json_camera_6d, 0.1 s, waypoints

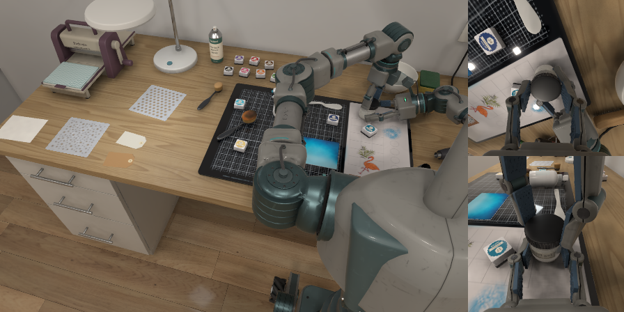R 446 -145 1100, -91 13 40, 17 -77 62, 45. L 440 -178 1064, 2 64 77, 71 -55 44, 50. Base. Camera 788, -2 -64 -77
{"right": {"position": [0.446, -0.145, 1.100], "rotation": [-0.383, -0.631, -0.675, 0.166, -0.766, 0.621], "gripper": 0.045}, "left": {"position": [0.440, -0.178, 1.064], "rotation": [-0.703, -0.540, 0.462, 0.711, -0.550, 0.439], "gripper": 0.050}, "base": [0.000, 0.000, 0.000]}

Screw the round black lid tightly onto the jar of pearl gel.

{"right": {"position": [0.445, -0.145, 1.100], "rotation": [-0.382, -0.626, -0.680, 0.163, -0.769, 0.618], "gripper": 0.030}, "left": {"position": [0.439, -0.173, 1.069], "rotation": [-0.700, -0.541, 0.466, 0.714, -0.546, 0.438], "gripper": 0.036}, "base": [0.001, 0.000, -0.001]}
